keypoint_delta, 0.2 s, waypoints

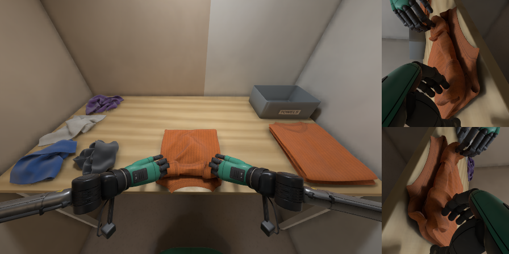R 126 442 254, 7 75 66, -98 -7 19, 51, tips 15 14 124, 21 80 125, 4 80 125, -13 79 121, -27 82 109. L -138 441 251, -8 74 67, -98 7 -18, 51, tips 15 -14 125, 21 -80 126, 4 -80 126, -12 -80 122, -28 -81 110. Base. Head 0 34. Camera 500, 0 67 75, 100 0 0

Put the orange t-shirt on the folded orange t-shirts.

R506489498496500499504501497t500500500i500500500m500501500r500500500l500500500 L494488499504502499496504497t500500500i500500500m500500500r499501500l500500500 B500500500 E501500
